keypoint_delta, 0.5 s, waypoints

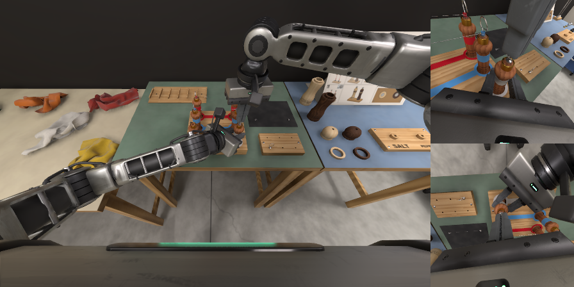R 80 321 324, -4 100 0, -98 -4 -17, 1. L 81 398 326, 63 47 62, 70 0 -71, 27. Base. Head 0 55. Camera 488, 0 82 57, 100 0 0

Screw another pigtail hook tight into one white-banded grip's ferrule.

R498503497493500491515500526 L500501501481500518519500480
